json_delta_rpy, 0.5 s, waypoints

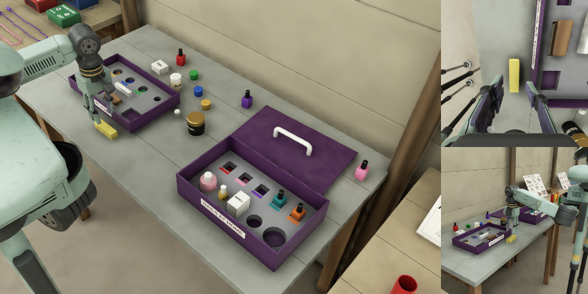R 490 306 85, 0 0 -100, 100 8 0, 43. Base. Camera 96 -632 914, 48 51 -71, 73 -68 1

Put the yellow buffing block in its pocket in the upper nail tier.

{"arm": {"position": {"x": -0.3, "y": 0.9, "z": -52.5}, "rotation": {"roll": -0.1, "pitch": 0.1, "yaw": 0.0}, "grip": 0.29}, "base": {"forward": -0.2, "left": -0.1, "turn_left": 0.0}}
